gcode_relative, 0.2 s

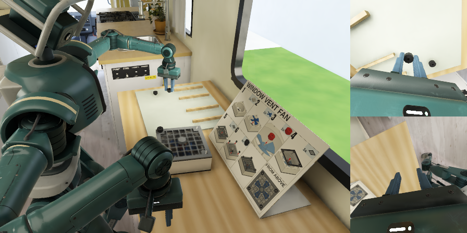R 294 -397 1028, 0 2 -100, -100 2 0, 43. L 445 412 943, 0 1 -100, -85 52 0, 24. Base. Camera 281 -722 1543, 14 81 -56, 99 -17 0

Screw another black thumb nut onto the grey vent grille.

T2 G91 G1 X10.1 Y-53.6 Z7.4 A0.0 B0.1 C6.2 S14.2
